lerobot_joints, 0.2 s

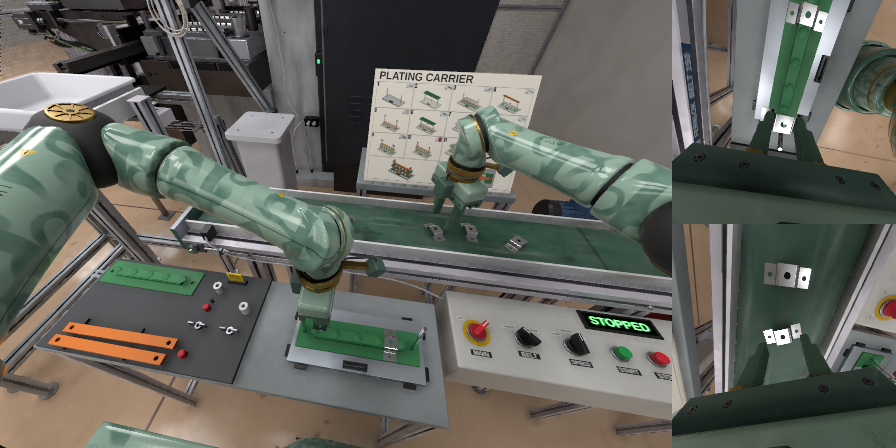R joints 92 22 -90 60 -126 104 70, 608 -173 959, 1 0 -100, -90 -45 -1, 45. L joints 101 24 -110 123 109 -87 35, 346 71 929, 0 1 -100, -100 -1 0, 29. Torso joints 335. Base. Head 9 46. Camera 147 13 1373, 69 11 -72, 16 -99 0
{"right_j1.pos": 91.9, "right_j2.pos": 21.7, "right_j3.pos": -89.7, "right_j4.pos": 60.2, "right_j5.pos": -126.0, "right_j6.pos": 103.6, "right_j7.pos": 69.7, "right_grip.pos": 41, "left_j1.pos": 101.3, "left_j2.pos": 24.2, "left_j3.pos": -110.1, "left_j4.pos": 122.8, "left_j5.pos": 108.5, "left_j6.pos": -86.6, "left_j7.pos": 34.6, "left_grip.pos": 26, "t1.pos": 335.4, "forward.pos": 0.0, "left.pos": 0.0, "turn_left.pos": 0.0, "pan.pos": 9.3, "tilt.pos": 45.9}

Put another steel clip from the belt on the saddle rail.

{"right_j1.pos": 91.8, "right_j2.pos": 21.7, "right_j3.pos": -89.7, "right_j4.pos": 60.3, "right_j5.pos": -126.0, "right_j6.pos": 103.6, "right_j7.pos": 69.7, "right_grip.pos": 41, "left_j1.pos": 94.6, "left_j2.pos": 22.7, "left_j3.pos": -112.8, "left_j4.pos": 120.0, "left_j5.pos": 99.8, "left_j6.pos": -84.0, "left_j7.pos": 34.9, "left_grip.pos": 17, "t1.pos": 335.4, "forward.pos": 0.2, "left.pos": -0.2, "turn_left.pos": 0.0, "pan.pos": 9.3, "tilt.pos": 45.9}
